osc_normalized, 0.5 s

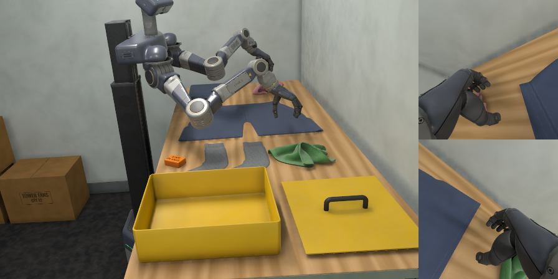R 600 -283 105, -1 0 -100, 100 0 -1, 64, tips 15 8 125, 21 86 125, 4 88 125, -12 87 122, -27 89 109. L 570 276 162, -1 0 -100, -95 -31 1, 64, tips 15 -8 125, 21 -86 126, 4 -88 125, -12 -87 121, -27 -89 109. Base. Camera 350 -1820 639, -5 93 -38, 100 2 -8

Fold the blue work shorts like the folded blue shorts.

[0.408, 0.183, -0.102, 0.000, 0.000, 0.000, 0.03, 0.001, 0.019, -0.001, 0.000, -0.022, 0.000, 0.000, -0.020, 0.000, 0.000, -0.035, 0.000, 0.000, -0.037, 0.000, 0.133, -0.200, -0.270, -0.007, -0.002, -0.234, -0.07, 0.000, -0.055, -0.003, 0.000, 0.041, -0.003, 0.000, 0.030, -0.002, 0.000, 0.033, 0.000, 0.000, 0.038, 0.000, 0.000, 0.000, 0.000]
